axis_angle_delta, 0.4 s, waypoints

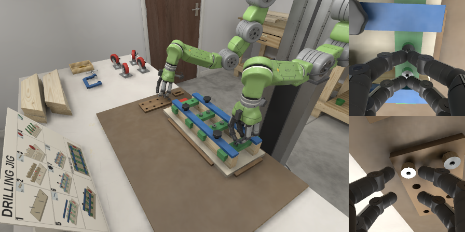R 570 -333 908, 33 -10 -94, 27 96 0, 27, tips 18 -22 146, 18 21 147, -18 21 146, -18 -21 146. L 527 197 979, 0 0 -100, 0 100 0, 0, tips 19 7 146, 18 -7 146, -18 -7 146, -18 7 146. Base. Camera 997 521 1481, -40 -68 -61, -85 52 -1

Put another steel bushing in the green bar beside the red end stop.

right position: -0.1 0.2 0.0; gripper: 2.7; thumb: 0.0 0.0 -0.1; index: 0.0 0.0 0.0; middle: 0.0 -0.1 0.0; ring: 0.0 0.1 0.0
left position: 0.0 0.0 0.0; thumb: 0.0 -0.3 -0.1; index: 0.0 0.3 -0.1; middle: 0.0 0.2 -0.1; ring: 0.0 -0.3 -0.1
base: 0.0 0.0 0.0
